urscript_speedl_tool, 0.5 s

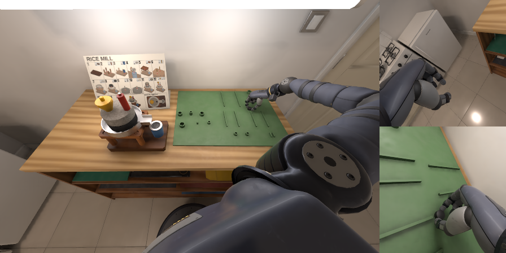R 366 528 565, 0 100 0, -70 0 71, 8, tips 15 31 124, 15 64 125, 7 44 67, -10 40 60, -21 40 55. L -555 353 -145, 0 100 1, 88 0 -47, 10, tips 15 -29 124, 15 -64 126, 7 -44 74, -10 -40 66, -21 -40 60. Base. Head -34 52. Camera 552, 0 78 62, 100 0 0

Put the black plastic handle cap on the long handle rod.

speedl(in_tool([0.084, 0.042, -0.122, 0.00, 0.00, 0.00]), a=5) # right
rq_move(255) # right
set_thumb([0.000, 0.000, 0.000]) # right
set_index([0.000, 0.000, 0.000]) # right
set_middle([0.000, 0.000, -0.007]) # right
set_ring([0.000, 0.002, -0.005]) # right
set_little([-0.001, 0.003, -0.007]) # right
speedl(in_tool([0.000, 0.000, 0.000, 0.00, 0.00, 0.00]), a=5) # left
rq_move(228) # left
set_thumb([0.000, 0.000, 0.000]) # left
set_index([0.000, 0.000, 0.000]) # left
set_middle([0.000, 0.000, 0.000]) # left
set_ring([0.000, 0.000, 0.000]) # left
set_little([0.000, 0.000, 0.000]) # left
set_base([0.000, 0.000, 0.000])
set_head([0.00, 0.00])
